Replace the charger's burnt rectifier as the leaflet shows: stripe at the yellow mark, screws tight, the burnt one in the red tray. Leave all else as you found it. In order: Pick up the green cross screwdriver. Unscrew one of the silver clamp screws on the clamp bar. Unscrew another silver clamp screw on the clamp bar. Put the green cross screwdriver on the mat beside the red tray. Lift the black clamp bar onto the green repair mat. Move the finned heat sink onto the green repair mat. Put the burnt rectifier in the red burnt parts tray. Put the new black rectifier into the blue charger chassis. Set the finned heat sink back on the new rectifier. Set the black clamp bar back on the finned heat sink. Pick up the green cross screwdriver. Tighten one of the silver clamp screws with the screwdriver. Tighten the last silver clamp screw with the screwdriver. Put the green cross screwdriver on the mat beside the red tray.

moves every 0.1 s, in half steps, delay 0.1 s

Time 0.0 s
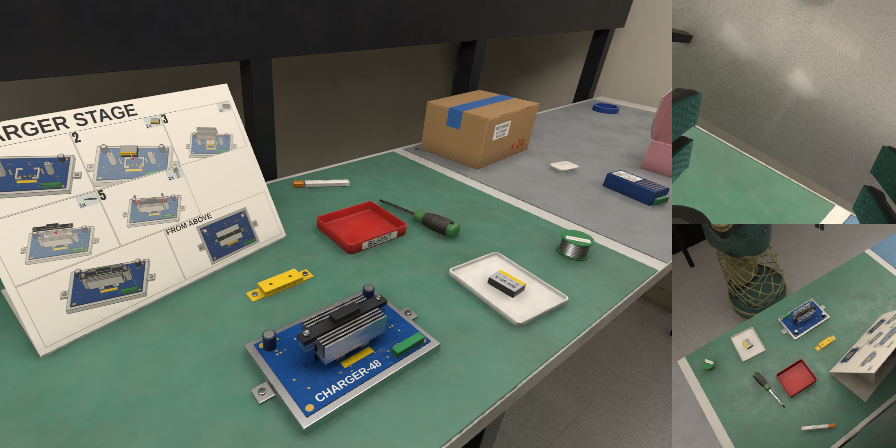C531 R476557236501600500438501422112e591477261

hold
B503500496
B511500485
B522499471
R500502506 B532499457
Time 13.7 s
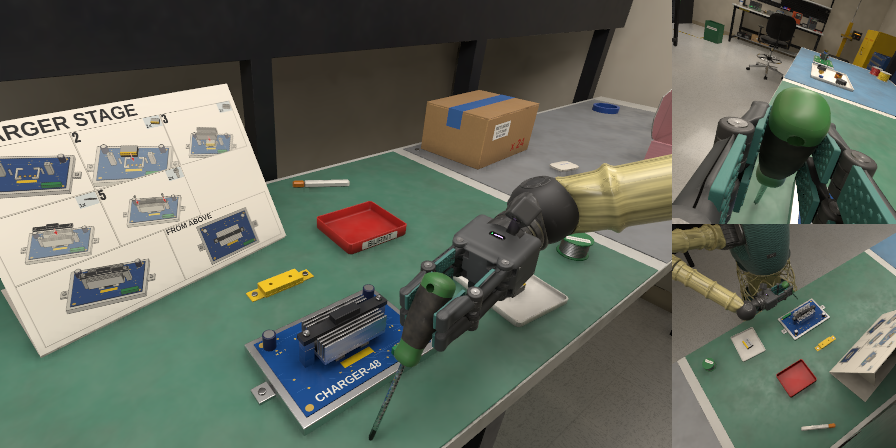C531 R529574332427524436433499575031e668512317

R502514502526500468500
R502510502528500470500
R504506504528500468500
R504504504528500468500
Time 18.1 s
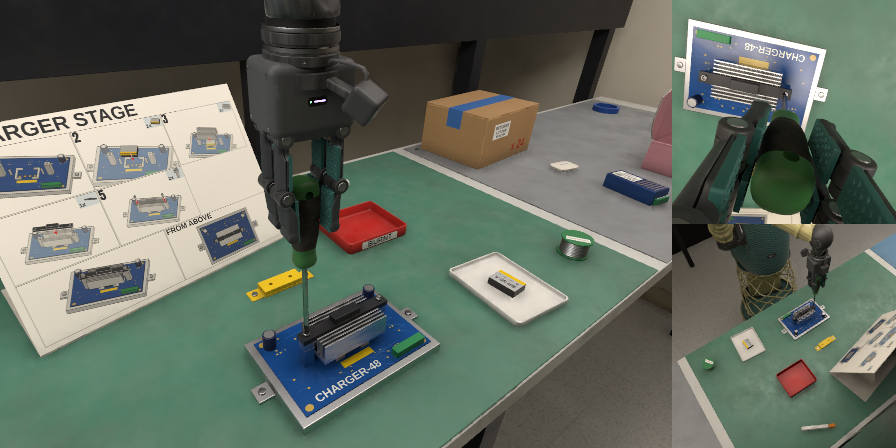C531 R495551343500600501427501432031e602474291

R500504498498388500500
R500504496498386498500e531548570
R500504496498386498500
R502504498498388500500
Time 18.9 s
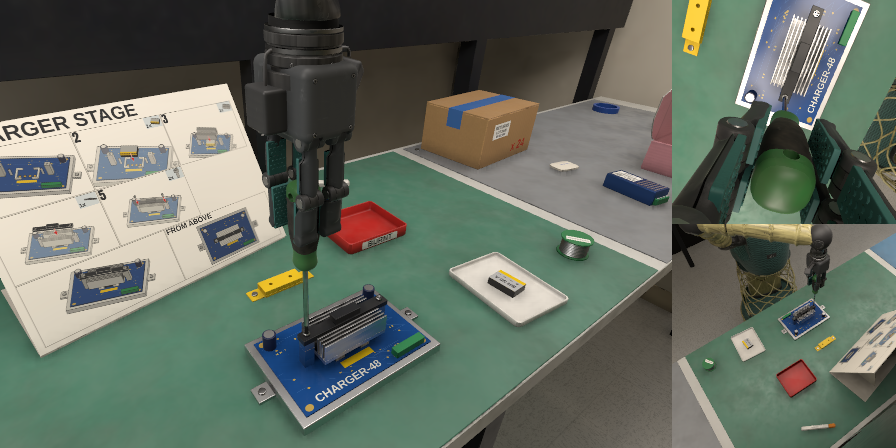C531 R496551343500600501571501429031e613491313

R504504496498388498500
R504504498498388500500
R504504498498388498500e505552542
R504504500498390498500
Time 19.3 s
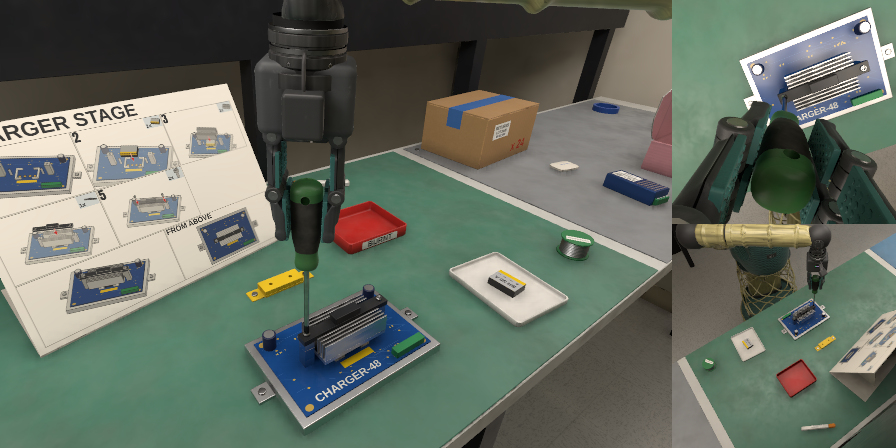C531 R496551342499600502598501517031e615503325

R504504502498392496500e498548536
R504504502498392498500
R502504502500394498500e494544530
R502504502500394496500
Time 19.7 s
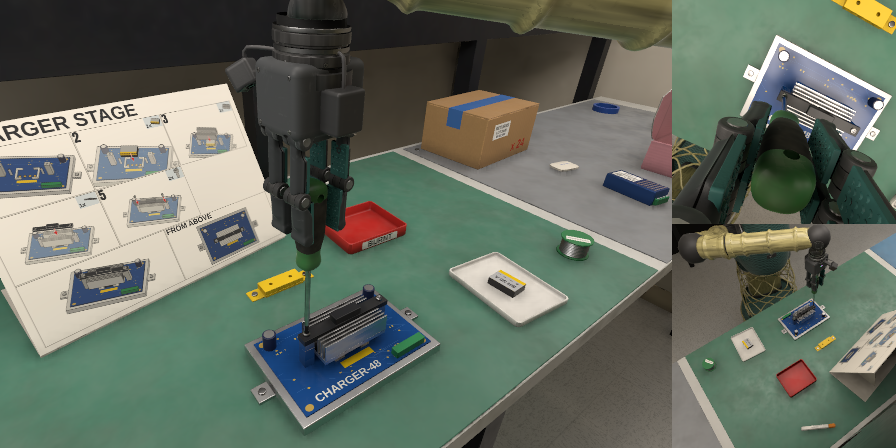C531 R497551343499600500555500583031e616513332

R502504502500416496500e491534521
R502504502500446498500e493532520
R502504500500472498500
hold
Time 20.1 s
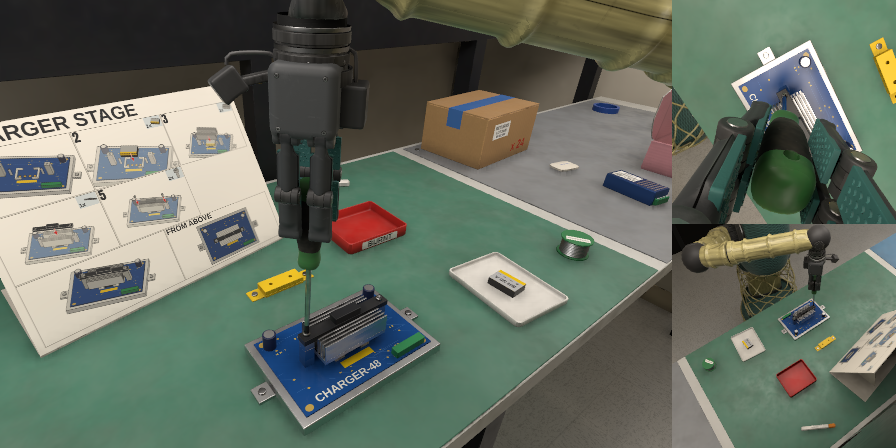C531 R497551343499600500514500599031e615518335

hold
R500504500
hold
R500502500
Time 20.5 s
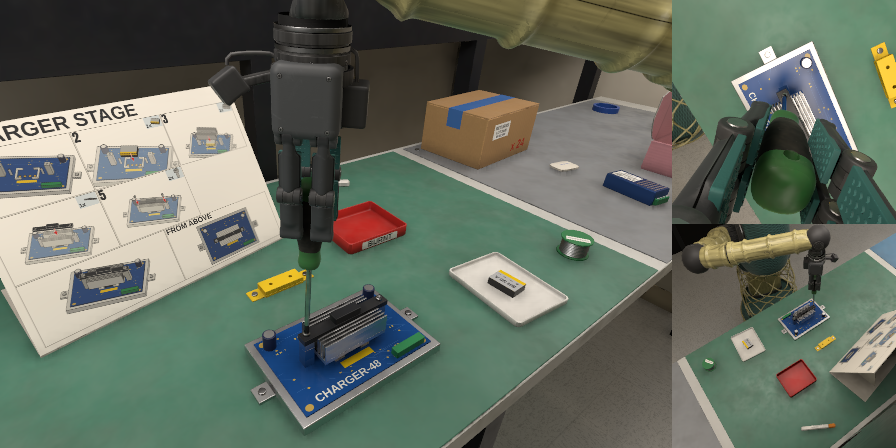C531 R497551343499600500512500599031e615519336

R500498500
R500492500500508498500e494498500
R500486498500518498500e494492496
R500486496500546498500e497478488
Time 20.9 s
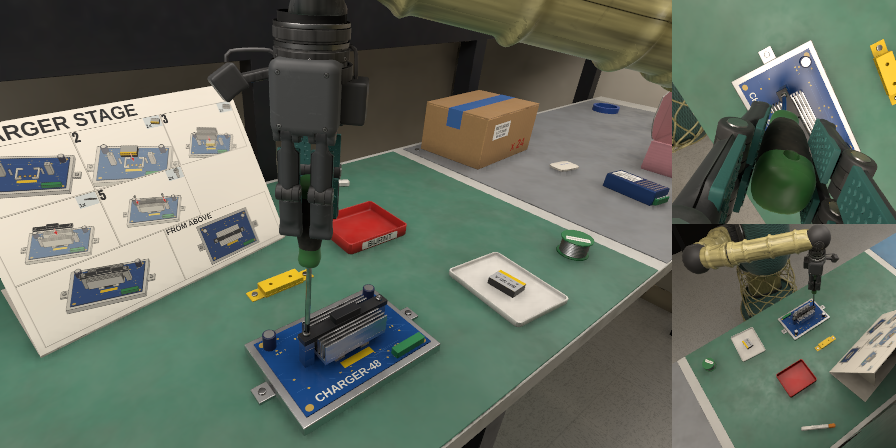C531 R497550343500600500518500598031e614519335

R498492496500580498500e503468480
R498496498500600500500e506462476
R498498498500604500500
R498498498500606500500e504460472
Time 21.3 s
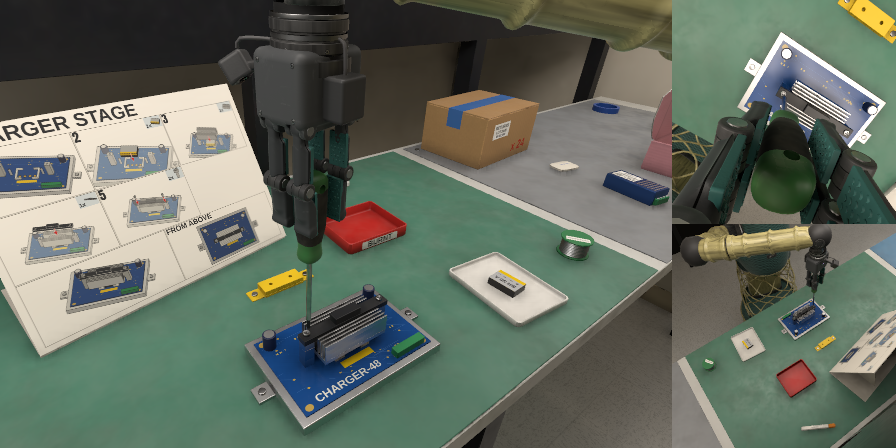C531 R497549343500600500577500564031e615510330

R496498498500608500500
R498498498500608500500e500460468
R498498498500606500500
R498498500500606500500e498458466
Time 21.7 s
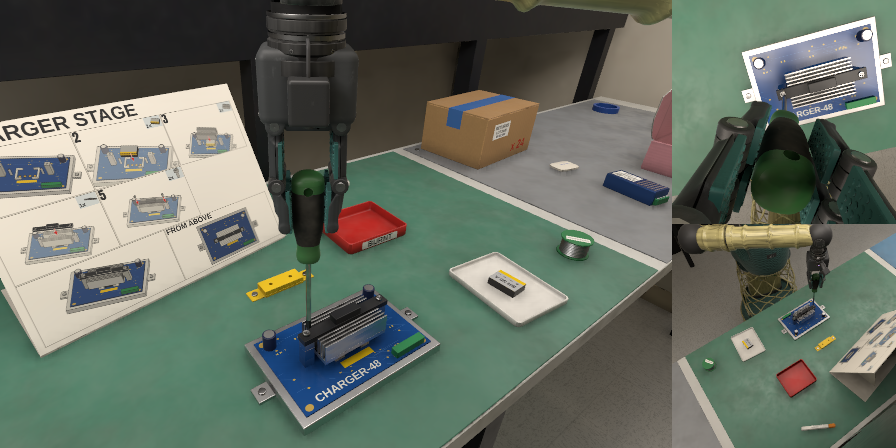C531 R496549342500600500599500488031e614502323

R498498500500610500500
R496500500500612500500e493454459
R496498500500612500500
R498498502500612500500e489456453
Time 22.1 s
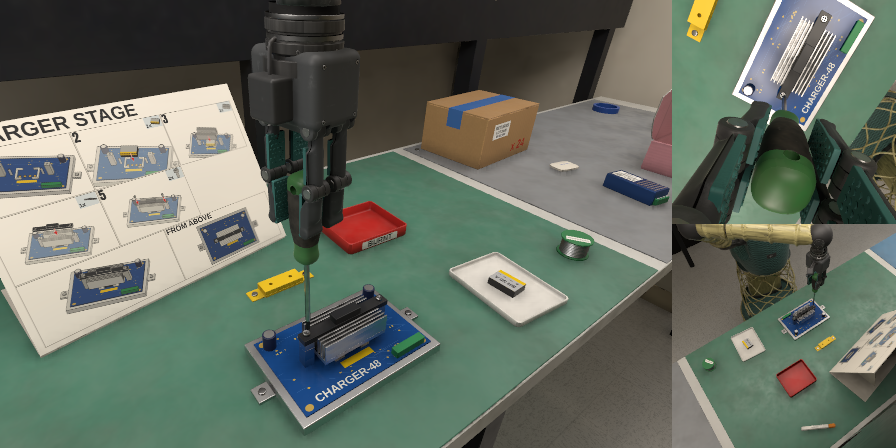C531 R496549343500600499557500418031e613492314

R500498500500612500500
R500498502500612500500e483456449
R498496502500612500500
R500498502500612500500e476456442
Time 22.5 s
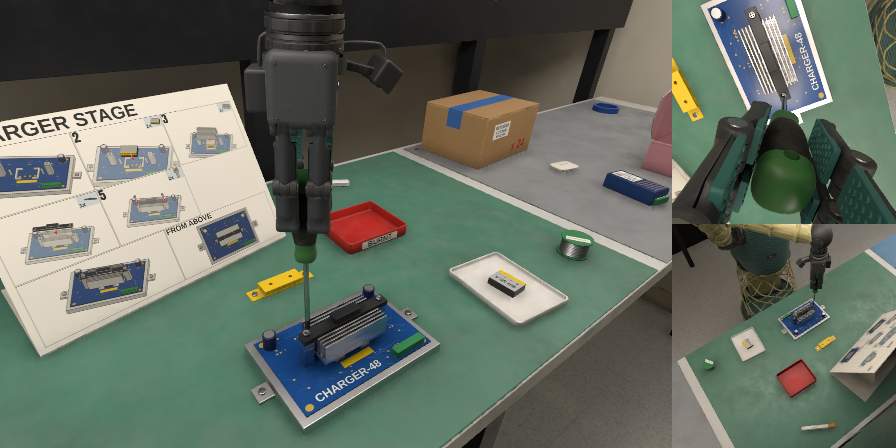C531 R496549343500600500476499403031e609482303

R500500500500614498500
R500500500500612498500e468460438
R500498500500612500500
R502498500500612500500
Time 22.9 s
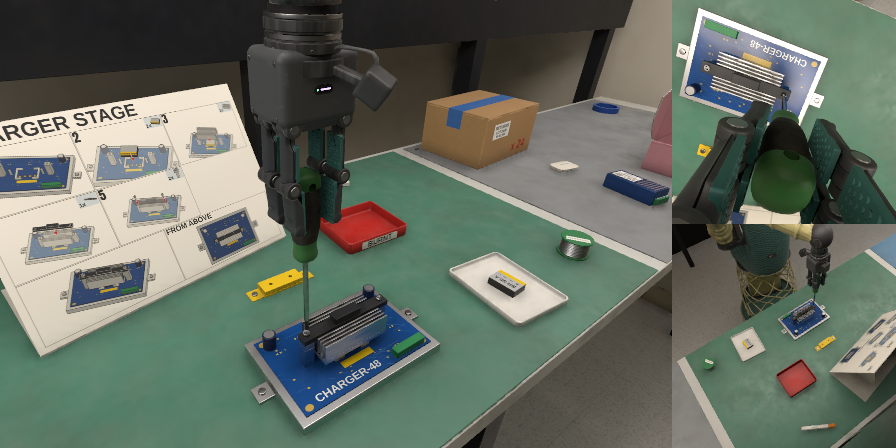C531 R496549343500600500410500456031e602473289

R502498500500610500500e458468431
R500498500500612500500
R502500500500612500500e449476428
R502500498500612498500
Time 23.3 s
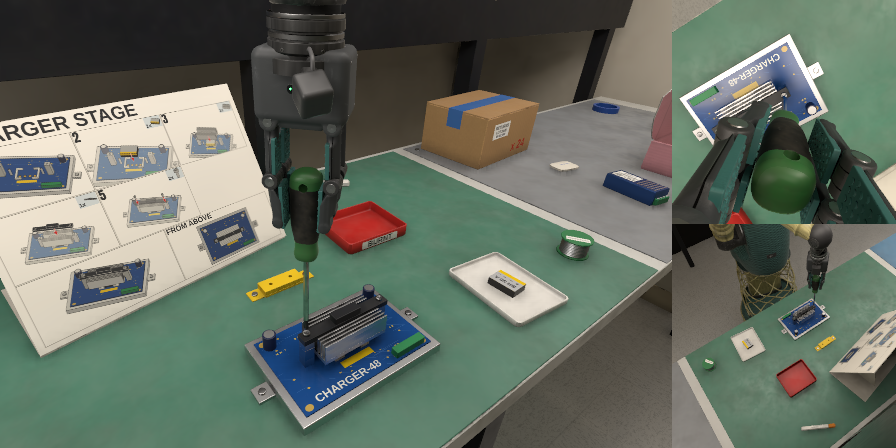C531 R496549344500600499404500528031e594468278

R502498498500612498500e439486426
R500498498500612500500
R500500498502610500500
R500500498502610498500e431502429
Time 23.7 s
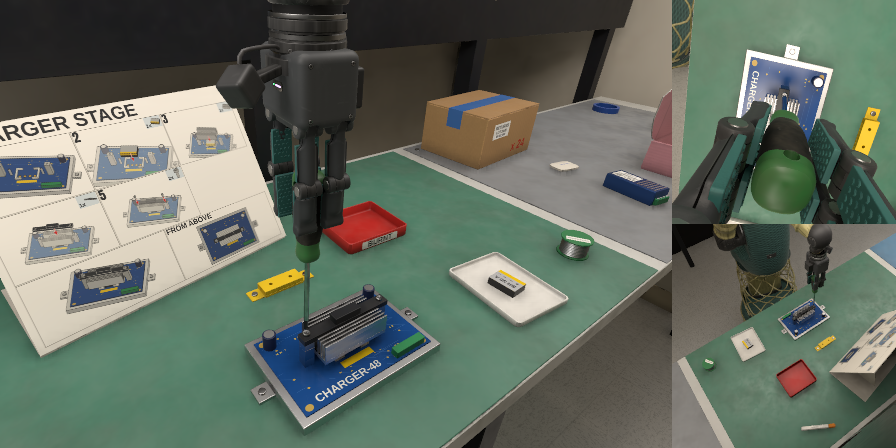C531 R497549343500600500468500595031e577465257

R500500496500608498500
R500500498500592500500e449508453
R500498498500562500500e481504483
R502498500500534500500e502500500
